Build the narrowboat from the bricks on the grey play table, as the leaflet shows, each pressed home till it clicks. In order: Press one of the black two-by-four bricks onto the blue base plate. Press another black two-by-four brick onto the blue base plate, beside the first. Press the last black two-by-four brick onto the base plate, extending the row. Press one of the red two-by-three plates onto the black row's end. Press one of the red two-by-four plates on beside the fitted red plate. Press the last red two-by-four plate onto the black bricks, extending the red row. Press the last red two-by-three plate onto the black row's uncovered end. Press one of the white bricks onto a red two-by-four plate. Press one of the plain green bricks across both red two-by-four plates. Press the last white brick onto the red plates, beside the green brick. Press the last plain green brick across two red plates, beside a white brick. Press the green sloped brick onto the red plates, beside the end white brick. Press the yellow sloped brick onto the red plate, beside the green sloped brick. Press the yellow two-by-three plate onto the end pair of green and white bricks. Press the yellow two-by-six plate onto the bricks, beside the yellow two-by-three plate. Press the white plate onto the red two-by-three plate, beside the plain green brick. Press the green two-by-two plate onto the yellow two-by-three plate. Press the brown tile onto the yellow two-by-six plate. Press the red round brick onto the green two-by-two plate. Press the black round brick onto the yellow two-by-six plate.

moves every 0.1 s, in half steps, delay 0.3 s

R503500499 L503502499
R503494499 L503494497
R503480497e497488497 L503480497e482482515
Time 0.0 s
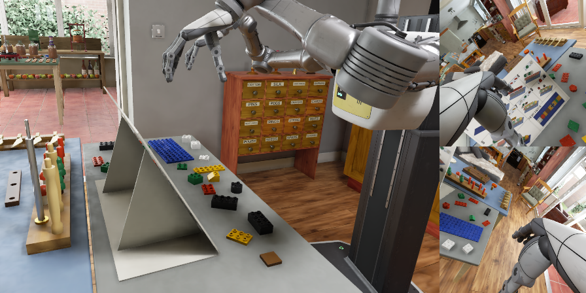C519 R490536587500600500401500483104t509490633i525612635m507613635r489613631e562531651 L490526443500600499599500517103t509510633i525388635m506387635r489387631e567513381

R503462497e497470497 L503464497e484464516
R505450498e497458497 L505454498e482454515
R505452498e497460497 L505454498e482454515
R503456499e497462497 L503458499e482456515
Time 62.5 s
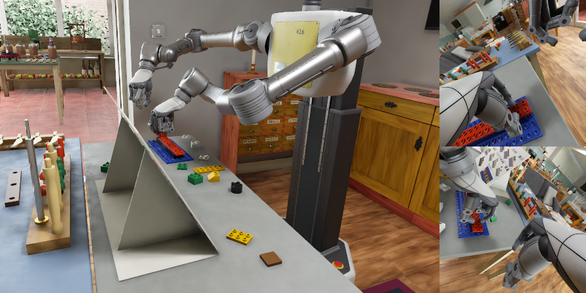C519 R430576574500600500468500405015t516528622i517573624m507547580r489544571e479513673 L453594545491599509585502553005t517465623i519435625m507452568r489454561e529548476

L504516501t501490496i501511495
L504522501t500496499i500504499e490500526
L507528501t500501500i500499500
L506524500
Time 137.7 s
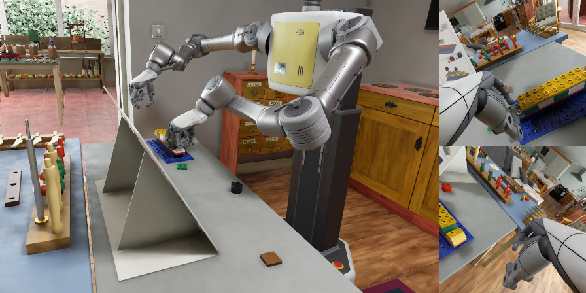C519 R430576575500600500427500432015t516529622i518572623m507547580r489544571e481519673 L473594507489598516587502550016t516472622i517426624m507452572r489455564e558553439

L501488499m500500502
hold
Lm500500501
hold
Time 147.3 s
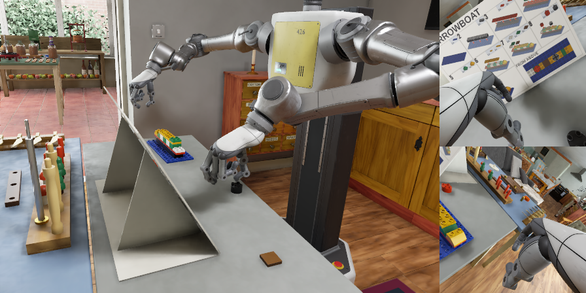C519 R430576575500600500427500432015t516529622i518572623m507547580r489544571e481518673 L511586427497600507591500542026t515479622i517419624m507453580r489456571e621515410

L551520398
L549524399499502499500
L544528411497502500500
L535532427497502500500
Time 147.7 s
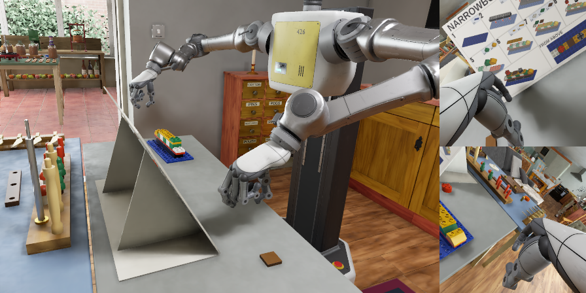C519 R430576575500600500427500432015t516529622i518572623m507547580r489544571e481519673 L521588405498600506592500540026t515479622i517419624m507453580r489456571e630507411

L523534453
L511530475499502499500
L505520491
hold
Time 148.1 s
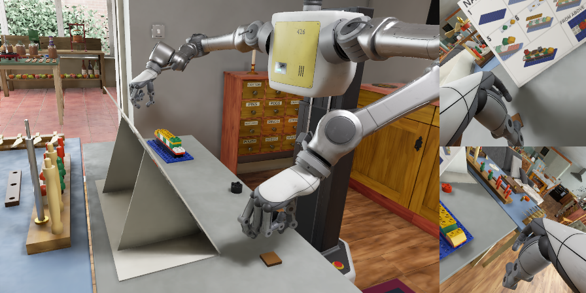C519 R430576575500600500427500432015t516529622i518572623m507547580r489544571e481518673 L530594387498600505592500538026t515479622i517419624m507453580r489456571e632505411

hold
hold
L503514497
L503524497
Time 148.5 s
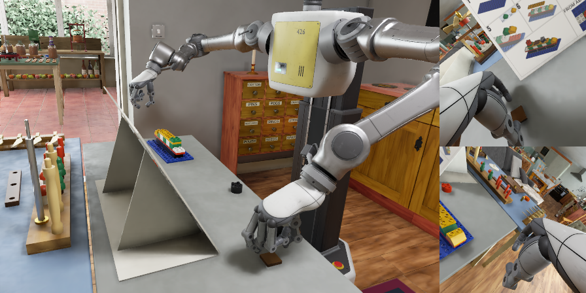C519 R430576575500600500427500432015t516529622i518572623m507547580r489544571e481518673 L531598384498600504593500537026t515479622i517419624m507453580r489456571e631507411

L503530497
L500528497501500501500t500497500i500502500
L500520497t501494500i501505500
hold
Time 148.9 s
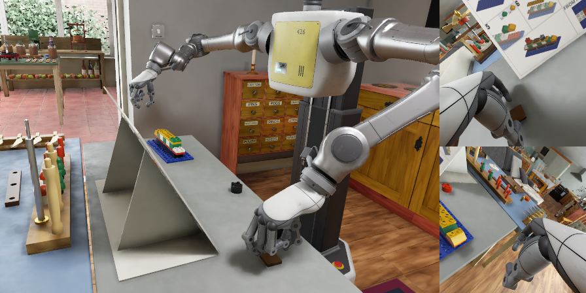C519 R430576575500600500427500432015t516529622i518572623m507547580r489544571e481518673 L531600384498600504593500537026t515479622i517419624m507453580r489456571e631508411

Lt501495500i501505500
Lt501495500i500505500
Lt501495500i500505500
Lt501495500i501505500
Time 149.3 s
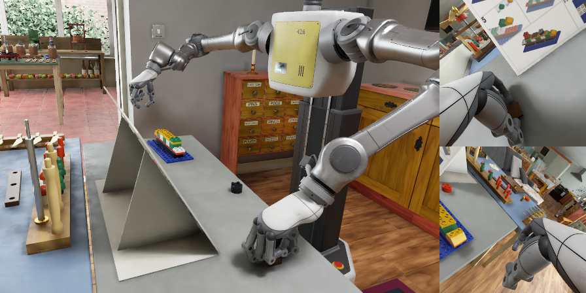C519 R430576574500600500427500432015t516529622i518572623m507547580r489544571e481518673 L531604384498600505593500538019t516474623i517424624m507453580r489456571e630511411

Lt500497499i500503499
Lt500495498i500504498m500500498r500500499
L501502499t501494498i501506498m500500497r500500497
L501488499m500500497
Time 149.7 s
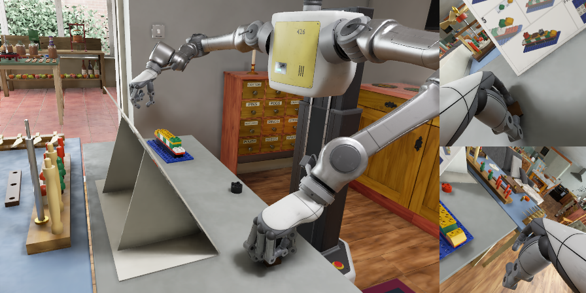C519 R430576575500600500427500432015t516529622i518572623m507547580r489544571e481518673 L531604384498600505593500538013t516470623i518428624m507453580r489456571e630511411

L500472503m500500497r500500498
L494458516t501493498i501506498r500500498e501470499
L485450535t501492498i501507497m500500498e503472500
L472452561500498500500e500486500
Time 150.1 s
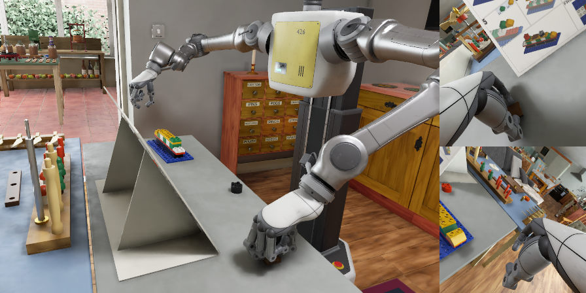C519 R430576574500600500427500432015t516529622i518572623m507547580r489544571e481519673 L531602384498600505593500538012t516470622i518429624m507453577r489456568e630510411

L464458580t501491498i501509497m500499498r500499498e493498499
L457466590t501490497e480510496
L455472596501498501500t501489497i502510496m500500498r500499498e466516494
L455478599t501489497i502511496m500500498
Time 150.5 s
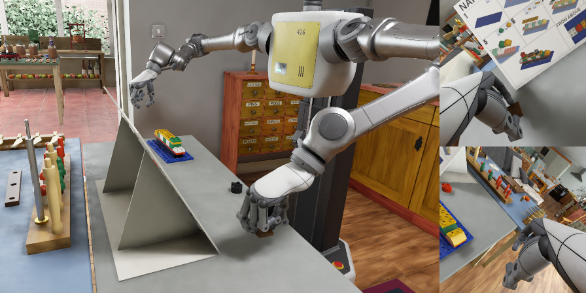C519 R430577575500600500427500432015t516529622i518572623m507547580r489544571e481519673 L526592394498600504592500538012t516469622i518429624m507453575r489456566e632505411

L455482599501498501500t501488496i502512495r500500499
L455488599t501487496i502513495m500500498r500500499
L453486598501498501500t501486496i502514494r500499498
L455490599t501486496
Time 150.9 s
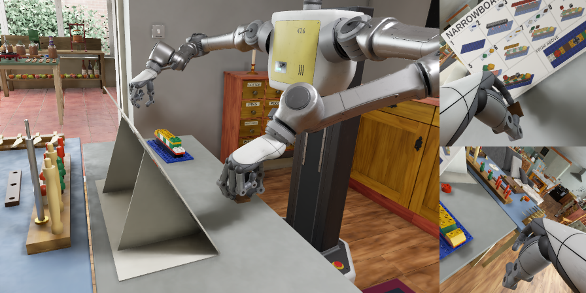C519 R430576575500600500427500432015t516529622i518572623m507547580r489544571e481518673 L517585414497600504592501540012t516469623i518429624m507452572r489455564e628508410

L456492600501498501500t501485495i502515493m500499499e406544500
L455492602t502484494i503516493m500499498r500500499
L453494600t502483494
L453494600501498501500t502483494r500499499
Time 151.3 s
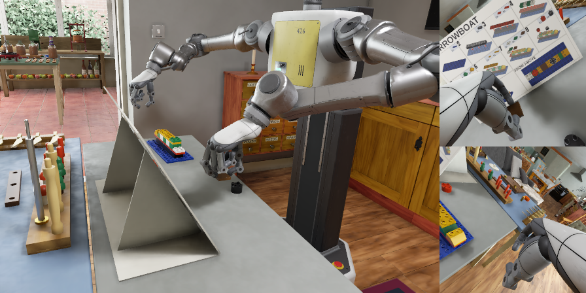C519 R430576575500600500427500432015t516529622i518572623m507547580r489544571e481518673 L506583435497600505591501541012t516469623i518429624m507452570r489454562e618516410

L455496602t502483494m500500499r500499499e377546527
L456498600t502484494i502517492e373540534
L453498600501498501500t502484494e369538544
L453500600t502484494e369538554
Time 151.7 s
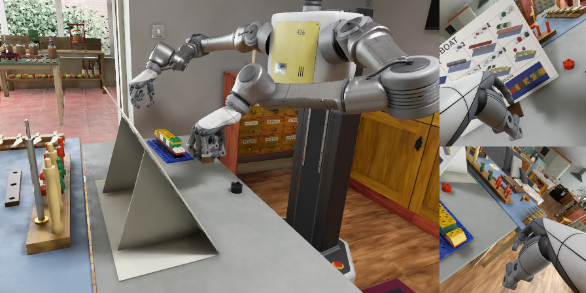C519 R430576575500600500427500432015t516529622i518572623m507547580r489544571e481519673 L496581456496600505590501543012t516469623i519429624m507452569r489453561e600525411

L455500599500498500500t502484494e369534563
L456500600500498500500t502484494e372532571
L455502602t502484494e377526578
L455504602501498501500e382522585
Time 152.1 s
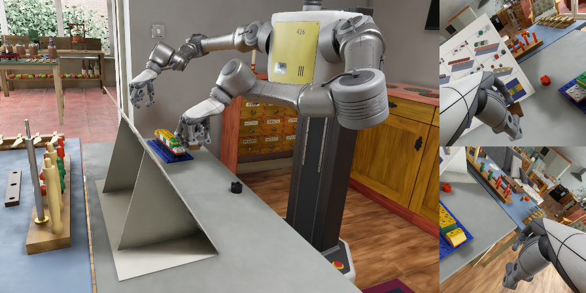C519 R430576575500600500427500432015t516529622i518572623m507547580r489544571e481518673 L486580478496600506590502544012t516469623i519429624m507452568r489453561e579533418

L455504599500498503500e389518591
L455506599500498503500e395514597
L456508597e404510599
L460512590501498501500e417512600
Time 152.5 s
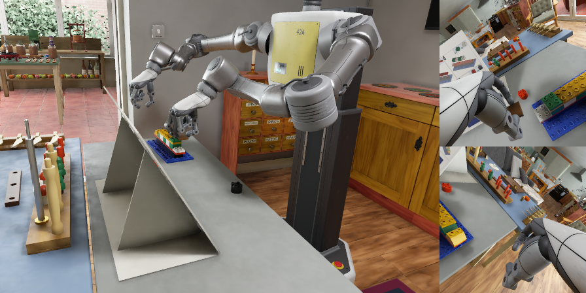C519 R430577575500600500427500432015t516529622i518572623m507547580r489544571e481519673 L476581499495600506589501545012t516469623i519429624m507452568r489453561e558539431

L465514579e430510593
L478516555
L489516530
L496512510
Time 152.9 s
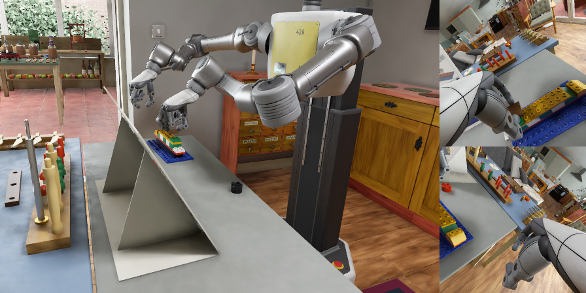C519 R430576575500600500427500432015t516529622i518572623m507547580r489544571e481519673 L466582519495600506588502547012t516469623i519429624m507452568r489453561e542542447

L500508500
hold
hold
hold
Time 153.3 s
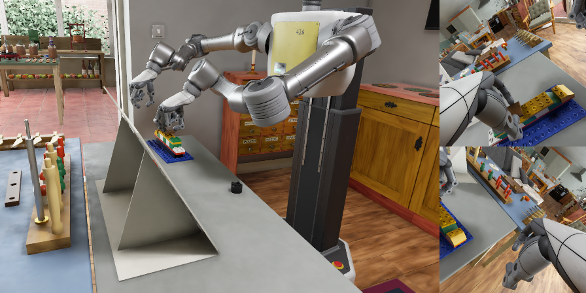C519 R430576575500600500427500432015t516529622i518572623m507547580r489544571e480519673 L464585526495600506588502547012t516469623i519429624m507452568r489453561e537544455

L506506500502490504500
L508512500503484505500
L507512498504488504500
L504510498
L503508497
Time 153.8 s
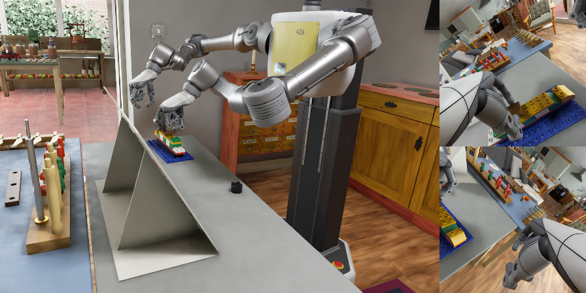C519 R430576575500600500427500432015t516529622i518572623m507547580r489544571e481519673 L464586526493600506587503549012t516469623i519429624m507452568r489453561e537545455

L503508500
L503510500
L503514500
L506522500
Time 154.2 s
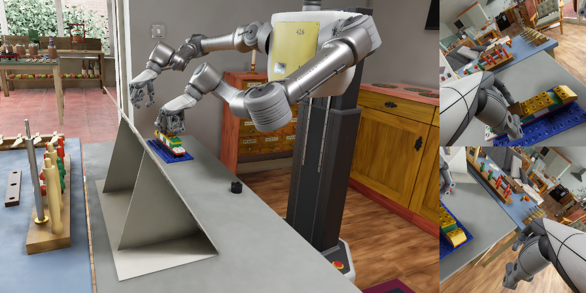C519 R430576575500600500427500432015t516529622i518572623m507547580r489544571e481519673 L464588525491599508585503553012t516469623i519429624m507452568r489453561e538547456

L506528500
L504524501
Lt502483496i502517494
L504510501t502483496e480494522
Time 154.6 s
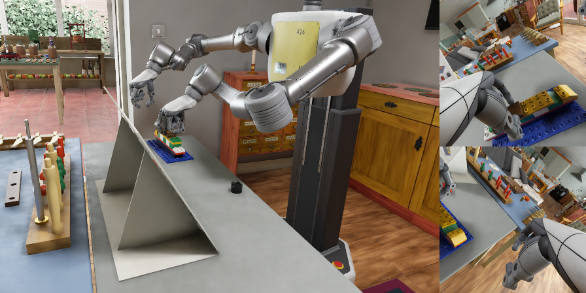C519 R430576575500600500427500432015t516529622i518572623m507547580r489544571e480519673 L464589525491599508585504553012t517469622i519428624m507452568r489453561e539548456

L503502500t501487497i501513496
L503500500t500496499i500505499
L503500500t500501499i500500499
L504498498i500499499
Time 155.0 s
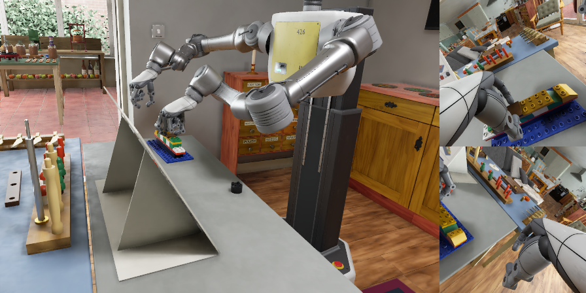C519 R430576575500600500427500432015t516529622i518572623m507547580r489544571e480519673 L464589526491599508585504553013t517469622i519428623m507452568r489453561e539548456

L504496498t500502499i500498499
Li500498500
L501494499t499505500i499495500m500501504r500502504
L501486499t499508501i499493501m500502508r500501506
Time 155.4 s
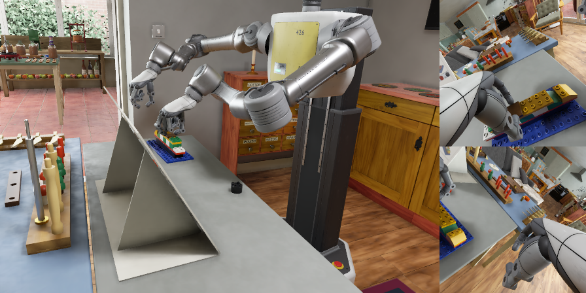C519 R430576575500600500427500432015t516529622i518572623m507547580r489544571e480519673 L464589526491599508585503553013t516470621i519428623m507452568r489453561e538547456

L503480500i499494501m500502508r500501506
L503486500m500500507r500501505
Li499499500r500502504
Lt500501500m500499503r500501503
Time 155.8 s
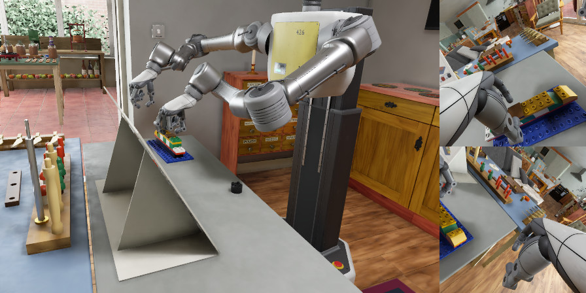C519 R430576575500600500427500432015t516529622i518572623m507547580r489544571e480519673 L464587526491599508585503553020t516475621i518423623m507453572r489455564e538547456

hold
L503500497r500500501
L501496490
L496490478499504499500t500498500i500502500
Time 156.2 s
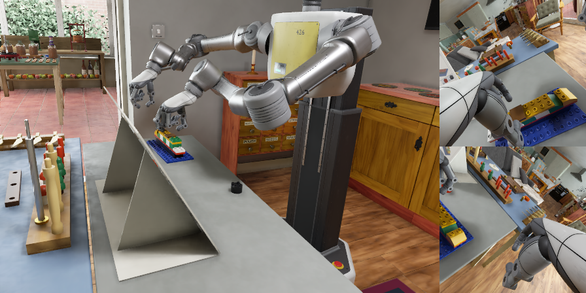C519 R430576575500600500427500432015t516529622i518572623m507547580r489544571e480519673 L464585526491599508585503553026t515479622i517420624m507453580r489456570e538546456

L489492458497506497500t501495500i501505500
L484498437497508497500i501505500e500472479
L477504421498512496500t501496500i501505500e508472470
L474510412498514496500t500501500i500501500e511470467
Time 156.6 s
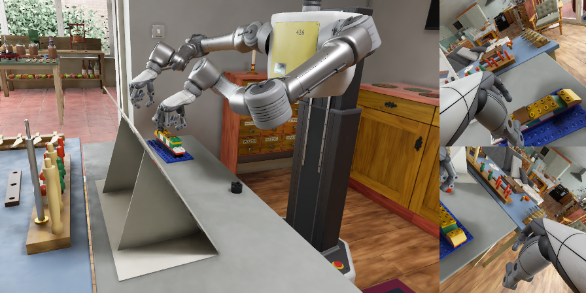C519 R430576575500600500427500432015t516529622i518572623m507547580r489544571e480519673 L463584523492599507586503552025t515478622i517421624m507453580r489456571e538545455

L474520412498514496500t500496500i500505499m500500499r500500499
L475528419497512497500t500499500i500501500m499500500r500500501
L484536437499508499500i500501500
L490538457499506499500t500499500m500500501r500500501
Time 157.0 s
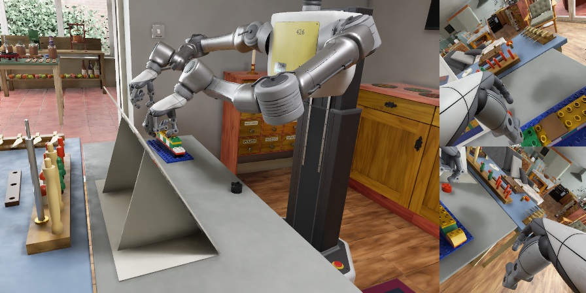C519 R430576574500600500427500432015t516529622i518572623m507547580r489544571e481519673 L458585506496600506590501544019t516475622i518426624m507453580r489456571e543540445

L496536475
L501530490
L501518499
L503506500
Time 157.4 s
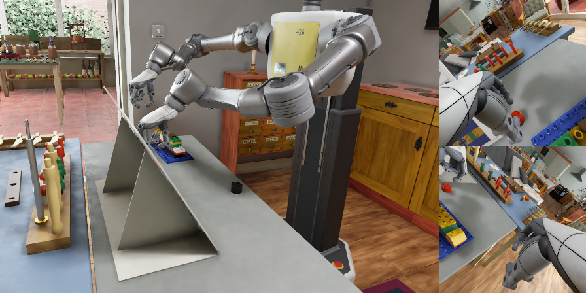C519 R430576575500600500427500432015t516529622i518572623m507547580r489544571e481519673 L454592494499600504592499539016t516472622i518427623m507453580r489456572e548539440

hold
hold
L505506488
L506512481
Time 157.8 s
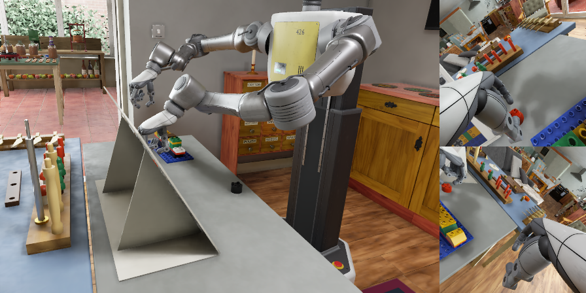C519 R430576575500600500427500432015t516529622i518572623m507547580r489544571e481519673 L454595494499600504592500539015t516472622i518427623m507453580r489456572e548541440

L505518486
L502522494t500499500i500501500e484504518
L503518500t501496500i501505500
hold
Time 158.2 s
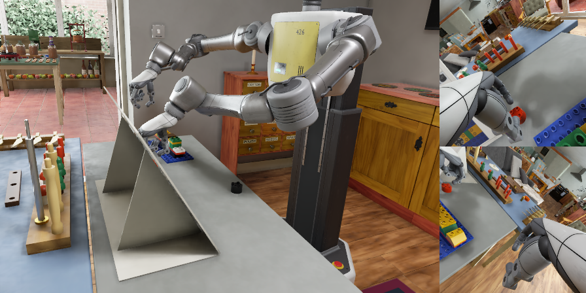C519 R430576575500600500427500432015t516529622i518572623m507547580r489544571e481519673 L454597492498600504592500539015t516472622i518427623m507453580r489456572e550541439

L503504500t501496500i501505500
Lt501496500i500505500
Lt501496500i500504500
Lt500501500i500504500
